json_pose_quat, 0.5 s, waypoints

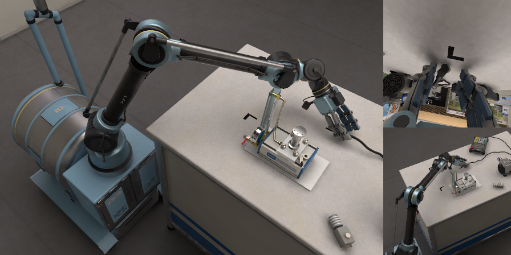R 1033 495 33, 79 -6 -61, 7 100 0, 50. Camera 1052 -384 899, -40 48 -78, 77 64 0
{"arm": {"position": [1.033, 0.495, 0.033], "rotation": [0.439, 0.032, 0.898, -0.017], "gripper": 0.050}}

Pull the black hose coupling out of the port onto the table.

{"arm": {"position": [0.995, 0.498, 0.105]}}
